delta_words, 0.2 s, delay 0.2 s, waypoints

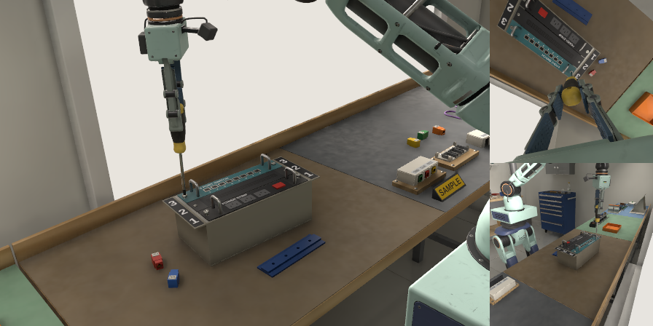R -156 349 939, -1 100 -1, -5 -1 -100, 31. Base. Camera 639, -3 44 90, 100 6 0

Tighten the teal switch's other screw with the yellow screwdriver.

R left 2 down 4 near 4 cw 54 tipright 1 close 31
